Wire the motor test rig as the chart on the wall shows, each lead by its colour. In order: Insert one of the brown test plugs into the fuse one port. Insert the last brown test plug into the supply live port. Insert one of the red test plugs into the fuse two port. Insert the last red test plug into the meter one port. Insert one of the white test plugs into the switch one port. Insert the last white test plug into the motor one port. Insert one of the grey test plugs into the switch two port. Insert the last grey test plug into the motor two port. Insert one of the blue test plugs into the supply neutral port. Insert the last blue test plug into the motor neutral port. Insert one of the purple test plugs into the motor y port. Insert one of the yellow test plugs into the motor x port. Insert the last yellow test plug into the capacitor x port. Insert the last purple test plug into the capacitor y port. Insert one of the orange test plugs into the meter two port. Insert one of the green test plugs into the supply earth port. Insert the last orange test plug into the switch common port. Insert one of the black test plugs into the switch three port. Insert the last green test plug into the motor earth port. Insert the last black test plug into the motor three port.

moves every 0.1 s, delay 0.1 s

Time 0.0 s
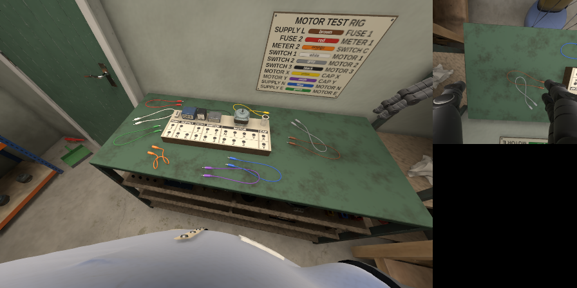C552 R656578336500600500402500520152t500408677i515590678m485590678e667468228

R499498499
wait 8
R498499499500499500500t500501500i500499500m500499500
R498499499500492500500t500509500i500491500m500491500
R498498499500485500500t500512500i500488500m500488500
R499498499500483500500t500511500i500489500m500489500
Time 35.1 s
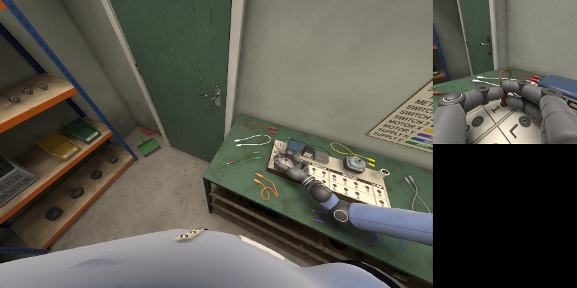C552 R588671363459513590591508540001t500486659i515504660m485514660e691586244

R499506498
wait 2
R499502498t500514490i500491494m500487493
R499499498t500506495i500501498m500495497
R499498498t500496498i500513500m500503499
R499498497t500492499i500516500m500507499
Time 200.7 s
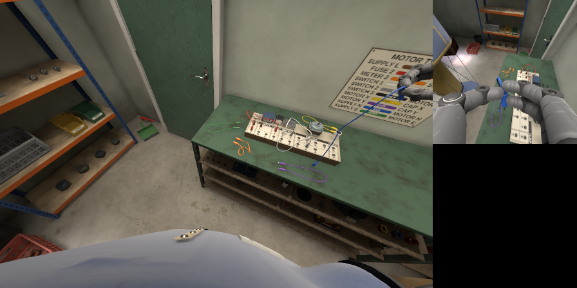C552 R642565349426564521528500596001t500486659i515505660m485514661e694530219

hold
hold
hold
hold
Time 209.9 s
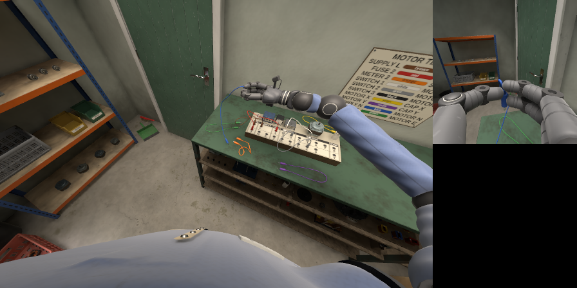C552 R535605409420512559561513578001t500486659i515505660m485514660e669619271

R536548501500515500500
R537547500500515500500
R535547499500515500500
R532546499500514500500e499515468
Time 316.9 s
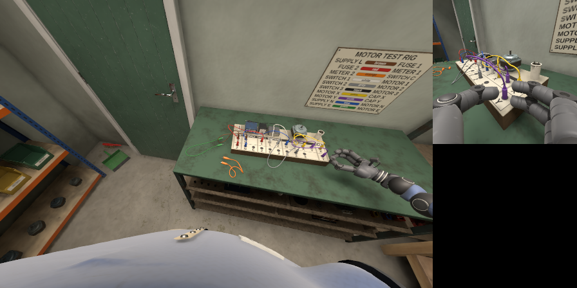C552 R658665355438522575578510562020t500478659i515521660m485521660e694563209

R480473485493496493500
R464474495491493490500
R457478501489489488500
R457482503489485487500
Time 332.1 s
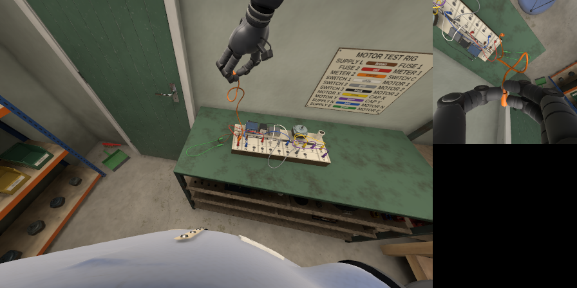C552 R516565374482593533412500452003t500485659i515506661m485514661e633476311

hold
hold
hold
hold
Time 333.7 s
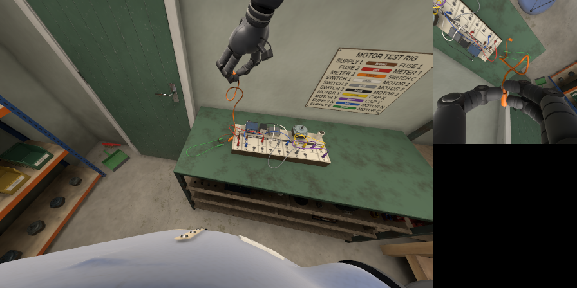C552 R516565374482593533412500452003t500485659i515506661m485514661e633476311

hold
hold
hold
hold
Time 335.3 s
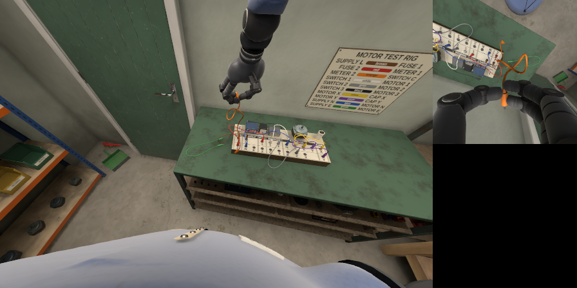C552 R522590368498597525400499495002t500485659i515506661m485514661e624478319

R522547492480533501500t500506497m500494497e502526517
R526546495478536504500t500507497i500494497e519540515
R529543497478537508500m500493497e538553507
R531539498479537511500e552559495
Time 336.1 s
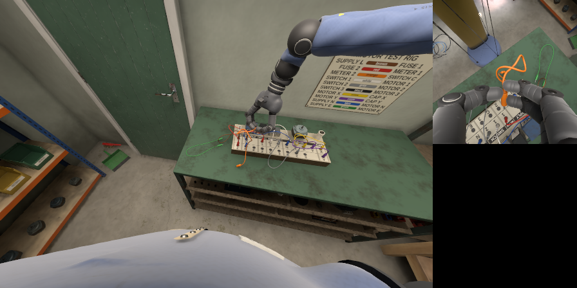C552 R546625364465591478449501586002t500485659i515505661m485513661e657520313

R523518500492527517500e554553448
R520517501494526518500
R519517503496526518500
R518517504498526518500
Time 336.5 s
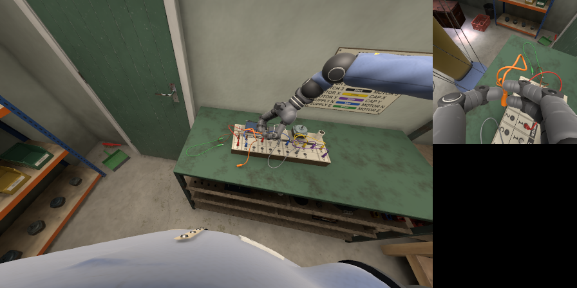C552 R556633366436576489487503599002t500485659i515505661m485513661e678543289

R516518506500525518500
R514519509502525518500e525541441
R512518511503525518500e519536444
R510518510505525518500e515534447
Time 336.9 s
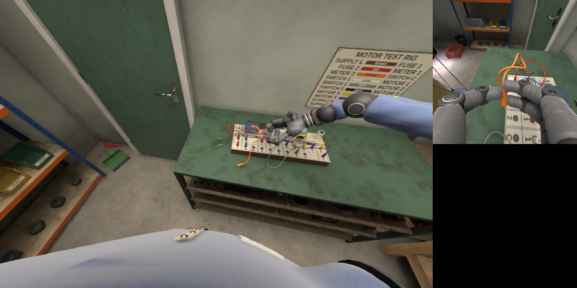C552 R562642371419556517524505597002t500485659i515505661m485513661e689560265

R508518508507524516500
R506517507507523515500
R504519507508522515500
R502520506509522514500
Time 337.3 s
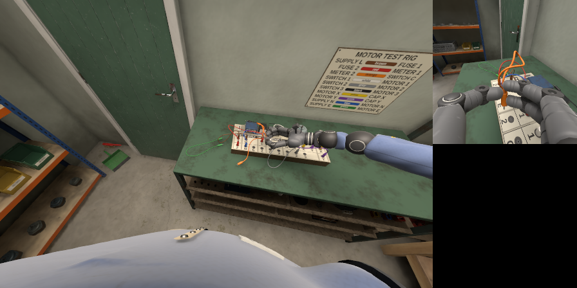C552 R566650375420535549554506584002t500485659i515505661m485513661e692573250

R501520505510522512500
R499521504511521511500e493537497
R498521503510518509500e491536504
R499517502506510505500
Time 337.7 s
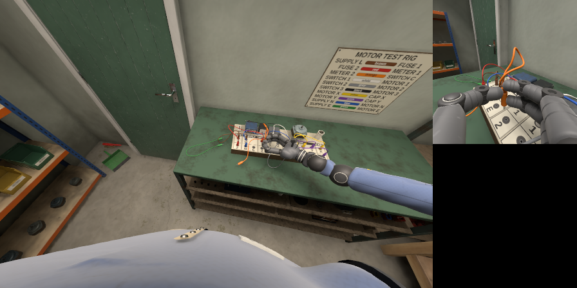C552 R568659378434515574575506566002t500485659i515505661m485513661e689588248

R498513501
R497505501t500506497i500495497m500494497
hold
hold
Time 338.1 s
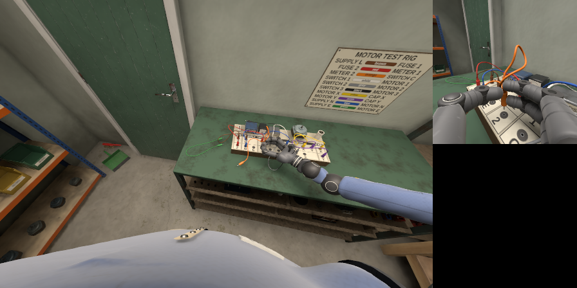C552 R568663378436512576577506564002t500485659i515505661m485513661e688592249

Rt500507496i500494497m500493497
hold
Rt500505497i500496497m500495497
R499499501t500504498i500497498m500496498
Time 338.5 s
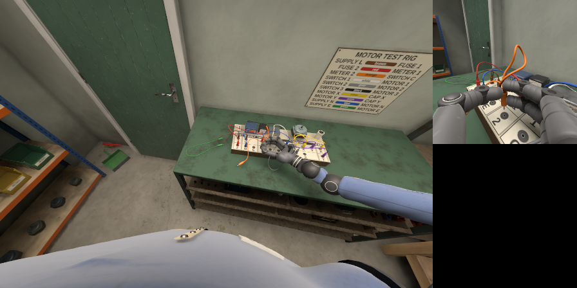C552 R568663378436512576577506564002t500485659i515505661m485513661e688592249

hold
R499498500
hold
hold
R501504496501501501500
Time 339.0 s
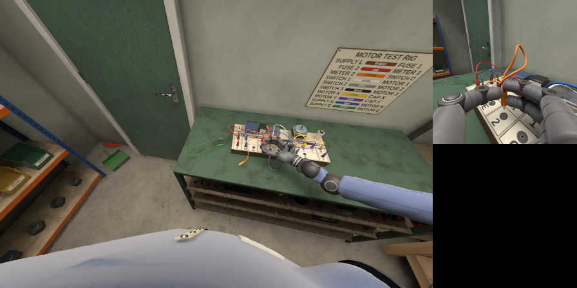C552 R568663379436512576577506564002t500485659i515505661m485513661e688592249

R503509493502501502500
R501508495501500502500
R498505500t500505497m500495497
R497504503t500506497i500495497
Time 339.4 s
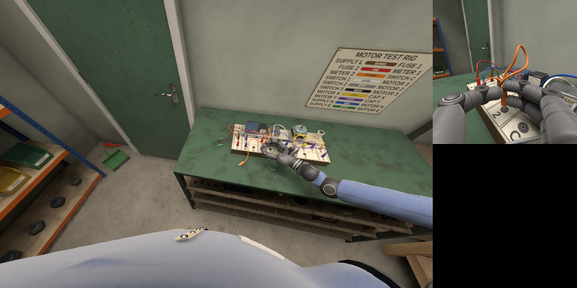C552 R568667377436510576577507564002t500485659i515505661m485513661e687594249

R497503502m500494497
R497502501t500507496i500494497
R498502500m500493497
R499503499
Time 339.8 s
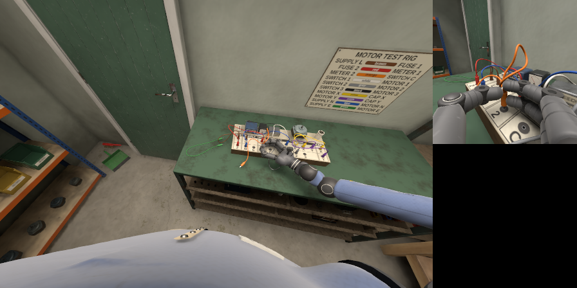C552 R568668378436510576577507563002t500485659i515505661m485513661e687596250

R499503498
Rt500508496
R499501499
hold
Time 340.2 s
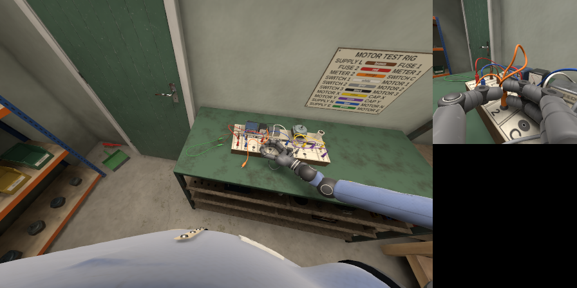C552 R568669378436510576577507563001t500485659i515505661m485513661e686596250

hold
Rt500509495i500493496m500492496
R499501499t500514491i500489493m500488493
R499503498t500517489i500487491m500485491
R499505498
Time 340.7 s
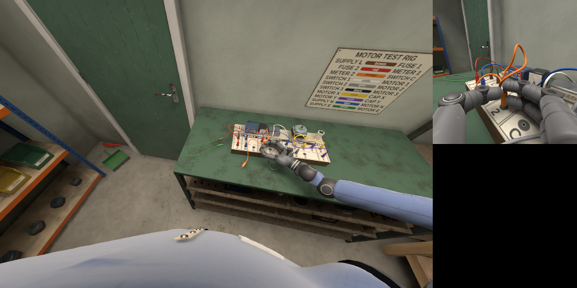C552 R568669378436510576577507563000t500486659i515504660m485513661e686596250

R499507498
R499509498500500500500i500487492
R498508498
R498506498
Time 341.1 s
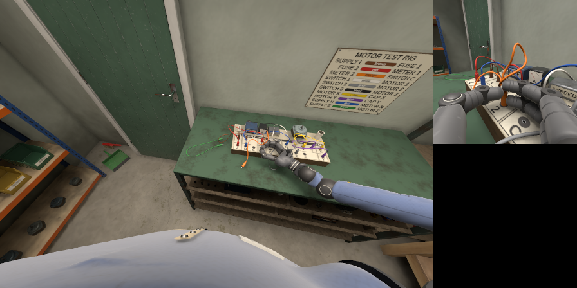C552 R568671378436509576577506564000t500486659i515504660m485513661e686598251

hold
R499507498
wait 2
R499503498t500515490i500490493m500487492
R499500498t500506495i500501497m500495496e501498500
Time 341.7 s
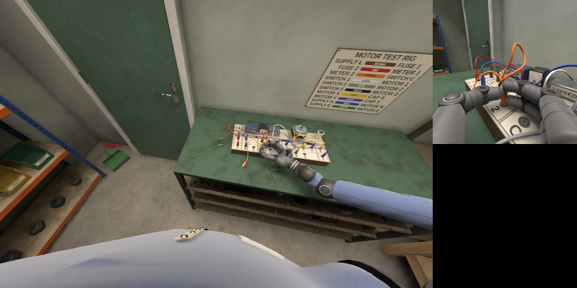C552 R568671378436510576577506564000t500486659i515504660m485513661e686597251

R500499497t500496498i500513499m500504498
Rt500492499i500516500m500507499
R500499497t500491500i500516500m500508499
R501498497t500494501i500508501m500508500
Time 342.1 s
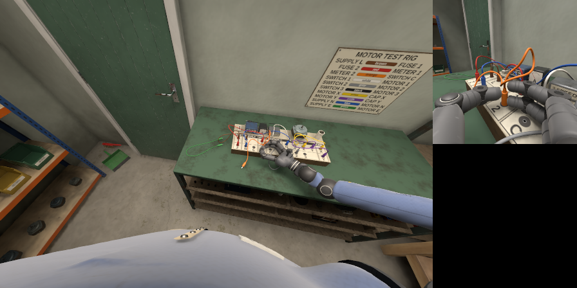C552 R568671377436510576577506564016t500479658i515518660m485518660e686596250

Rt500498500m500506500
Rm500504500
Rt500501500i500499500
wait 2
R501498497m500500501
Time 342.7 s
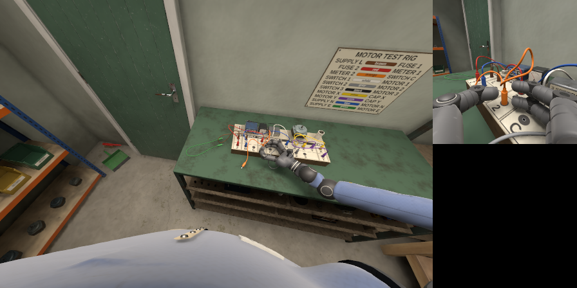C552 R569671377436510576577506564021t500478658i515521660m485523660e687596250

R504497493m500499501
R510493485
R516487478m500498500
R519476475500499500500
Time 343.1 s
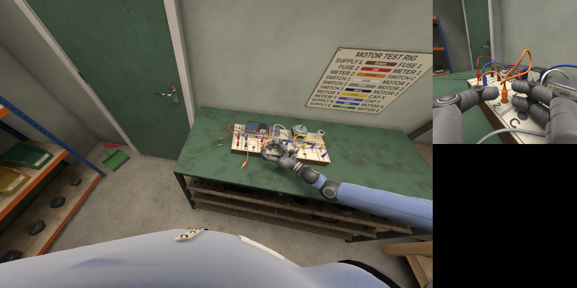C552 R572669372436510576577506563021t500478658i515520660m485522661e689592243

R519464476500498500500
R511452484500496501500e511465471
R502443494500494500500m500499500e508466478
R493439504500492499500e506471485
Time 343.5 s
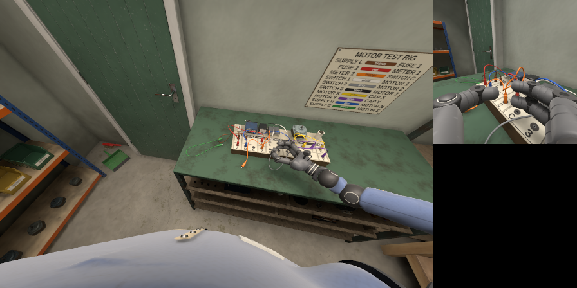C552 R579651365433510574575507566020t500478658i515520660m485521660e693578230

R484439509499489499500e504476496
R475445515497487496500
R467451521495486493500
R460465524493485489500e496498541
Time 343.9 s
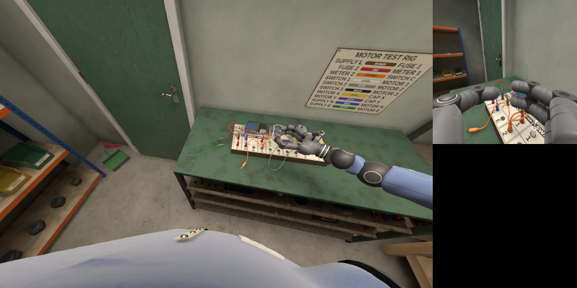C552 R571627370423515562563506577020t500478659i515520660m485521660e694570235

R457477526491484484500e491506556
R458486525491485482500e486510565
R462492522492486483500e483500568
R464495520493487483500
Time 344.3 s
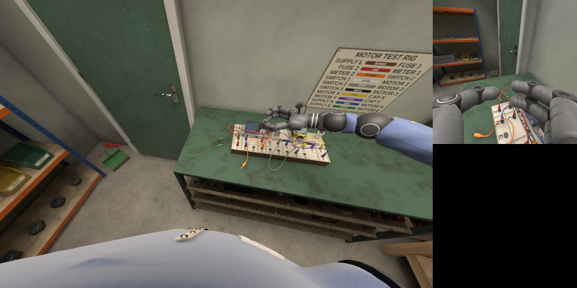C552 R552618380417539540545505589020t500478659i515520660m485520660e689572262

R465495519494488482500
R466496518495489481500
R468497518496490482500e466471569
R468497518496489482500e460467568
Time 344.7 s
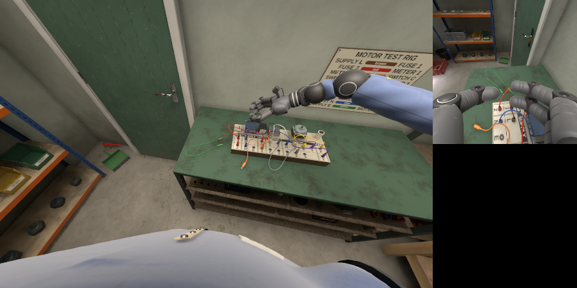C552 R538618388425563521529503596020t500478659i515520660m485520660e676562294

R470499516497489482500e457467563
R470500515498490482500e454466559
R471501515499490482500e449465555
R471501514499490482500e444464552
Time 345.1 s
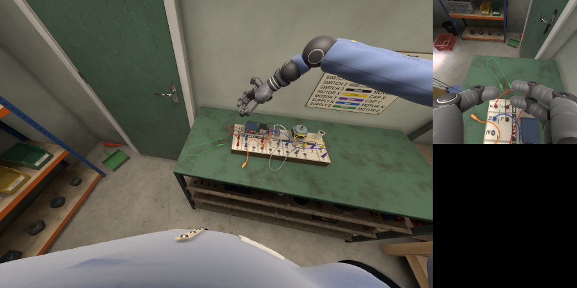C552 R526619395441581507514502599020t500478659i515520660m485520660e655547320

R472505514500490482500e440466548
R473512513501490481500e439468543
R473517512501490481500e433464540
R474522512501490481500
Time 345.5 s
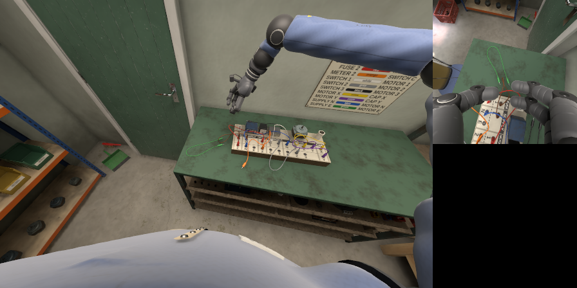C552 R515622402465594499498501600020t500478659i515520660m485520660e628531340

R477534511503489481500
R480550508504489480500e428497531
R486560504504490482500e433494524
R492563501504491485500e445503518
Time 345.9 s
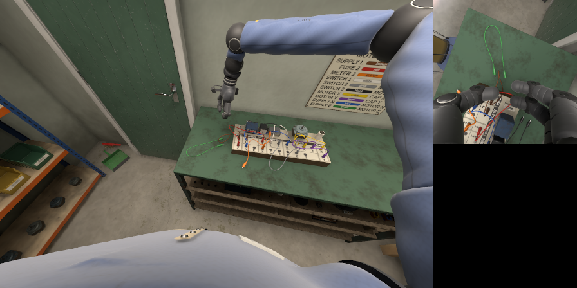C552 R507640406493600498482501598020t500478659i515520660m485520660e599526352

R496563499504493488500e458520515
R498558498503495491500e469529512
R498545498502496494500e476526509
R498529498502498497500e486517505
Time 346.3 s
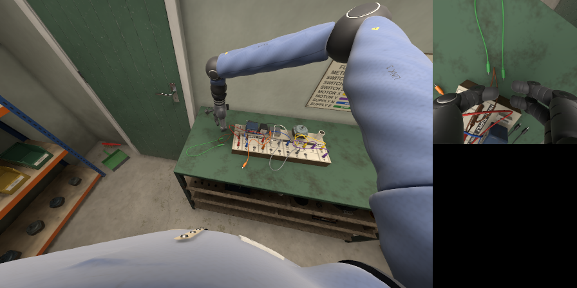C552 R507666407510600502472501596020t500478659i515520660m485520660e583535358

R498515497e492512503
R499504498501499499500
hold
hold
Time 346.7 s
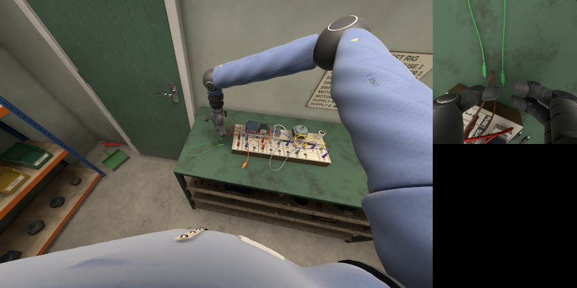C552 R506672406512599503470500595020t500478659i515520660m485520660e581537358

hold
hold
R500499499
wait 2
R499499499
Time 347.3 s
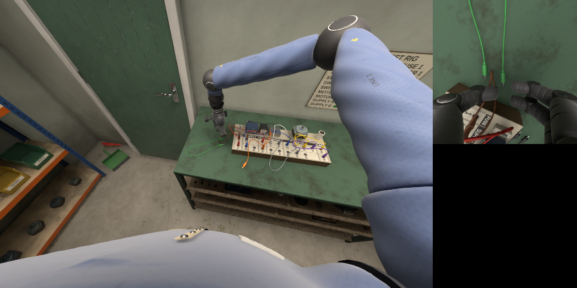C552 R507672406512599504470500595020t500478659i515520660m485520660e582537358

hold
R498500498
R495504491
R490509482
R484516471500499500500
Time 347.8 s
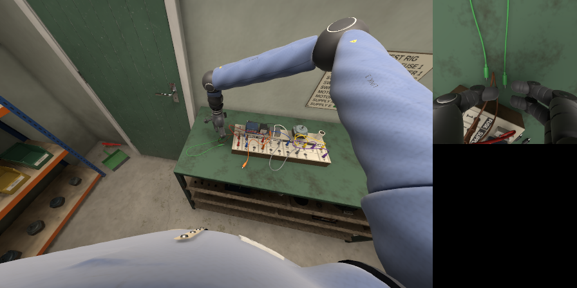C552 R505675403512599503470500595020t500478659i515520660m485520660e581539359

R480521464500498500500e491517503
R482524467500498500500e489518503
R487523477500498500500e493516502
R494520487
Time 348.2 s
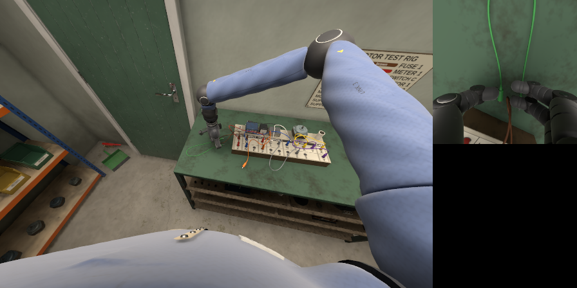C552 R498685390512599504467500595020t500478659i515520660m485520660e578545360

R499512497
R504506502
R509502502
R511500502
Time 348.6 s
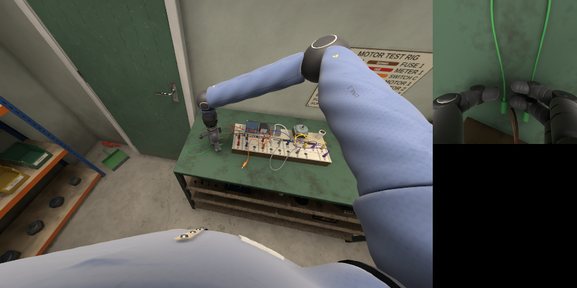C552 R500688389512599504467500594020t500478659i515520660m485520660e579547360

R510501503
R505502502i500501501
R501502500
Ri500502502
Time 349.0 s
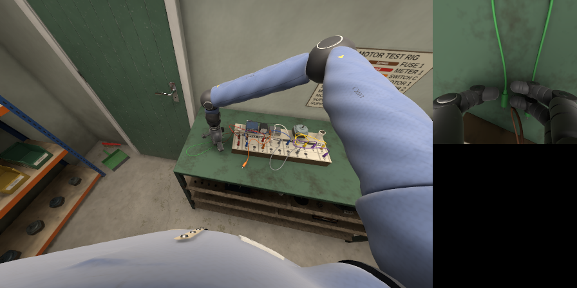C552 R502688391511599504467500594019t500478659i515519659m485520660e581548359

hold
Ri500503503
hold
Rt500503500i500499502m500496499
Rt500505500i500497502m500495500
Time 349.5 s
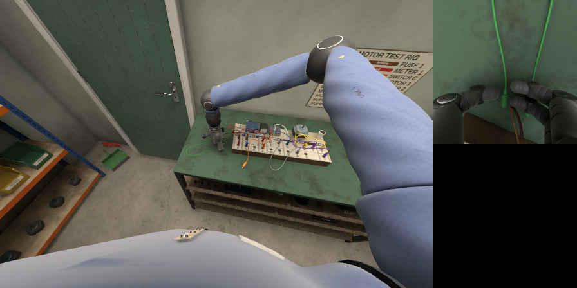C552 R503688391511599504467500594018t500479659i515519659m485520660e582548359

Rm500495500
Rt500504500i500496501m500495500
Rt500503500i500496501m500495500
Rt500503500i500496501m500495500
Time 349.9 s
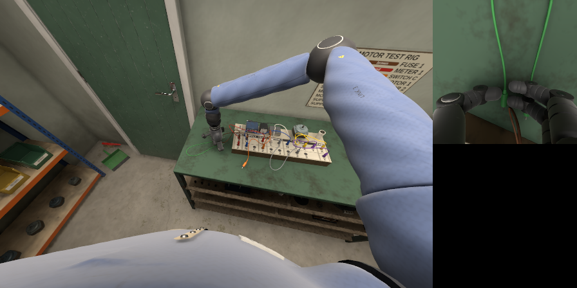C552 R503688391511599504467500594008t500484659i515515659m485514660e582548359

Rt500498500i500497501m500501500
R499502499i500496501
hold
Ri500497501
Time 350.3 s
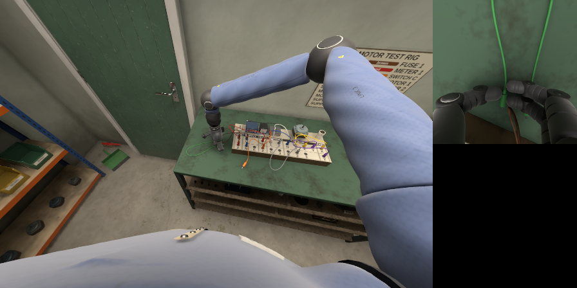C552 R503688391511599504467500595008t500482658i515511659m485514660e582548359

Ri500497501
Ri500497501
Ri500497501
Ri500497501
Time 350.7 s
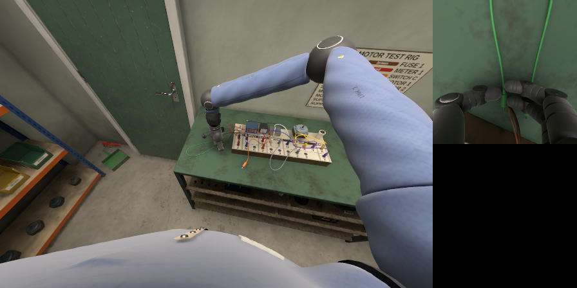C552 R503688391511599504467500595007t500482658i515508659m485515660e582548359

Ri500497501
Ri500497501
Ri500497501
Rt500501500i500502501
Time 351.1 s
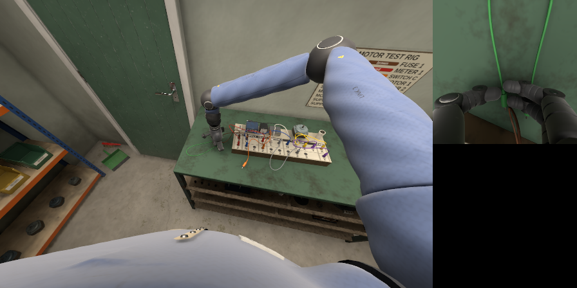C552 R503688391511599504467500595006t500482658i515505659m485515660e582548359

Rt500504499i500500501m500498499
Rt500506498i500499499m500496498
R499501498t500507497i500497499m500495498
R499499498
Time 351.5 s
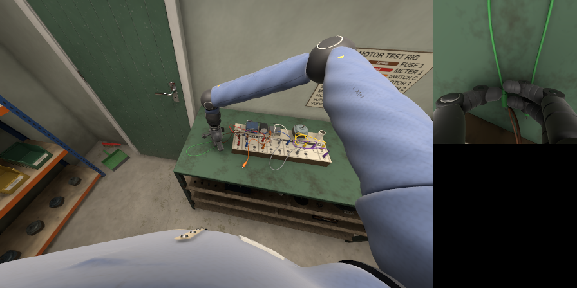C552 R503688391511599504467500595003t500484658i515506658m485515660e582548359

R499495498m500495498
R499489499t500504498
R498484499t500502500i500498500m500497499
R492482497
